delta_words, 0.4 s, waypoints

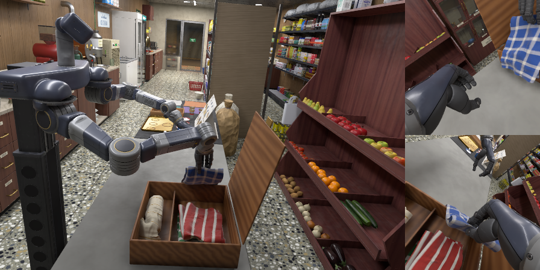R 32 533 1070, 4 100 4, -1 -4 100, 0, tips 15 35 125, 23 50 126, 4 51 126, -13 47 122, -27 49 109. L -23 552 1373, 12 96 -24, -96 17 23, 30, tips 15 -25 124, 21 -69 125, 4 -69 125, -12 -70 122, -27 -72 109. Base. Camera 745, 3 33 94, 100 -8 0

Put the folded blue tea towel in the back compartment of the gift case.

R left 1 down 93 near 127 tipaway 7 cw 1 tipright 6 open 1t503532486i496482492m500489494r500500500l500501500 L right 0t500501500i500500500m500499500r500500500l500500500 B500500500
